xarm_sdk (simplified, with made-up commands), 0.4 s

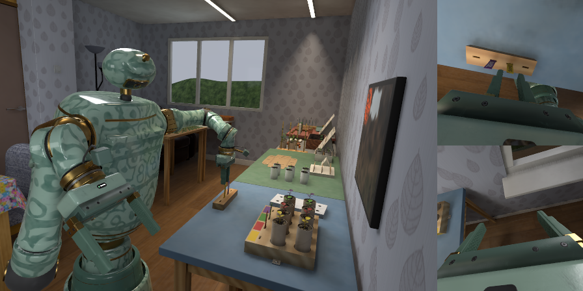R 455 -408 242, 71 1 -70, 0 -100 -1, 110. L 347 344 109, 1 0 -100, -1 -100 0, 31. Base. Camera 730 -740 502, -36 91 -20, 93 37 5
right.set_servo_cartesian([454.6, -408.1, 242.2, -179.3, -45.4, -0.4])
right.set_gripper_position(850)
left.set_servo_cartesian([347.0, 343.8, 108.5, 179.9, -0.4, -0.5])
left.set_gripper_position(237)
base.move(0.0, 0.0, 0.0)

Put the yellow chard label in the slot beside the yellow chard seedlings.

right.set_servo_cartesian([454.9, -408.2, 242.1, -179.3, -45.4, -0.4])
left.set_servo_cartesian([349.0, 343.7, 86.7, 180.0, -0.3, 0.0])
base.move(0.0, -0.1, 0.0)
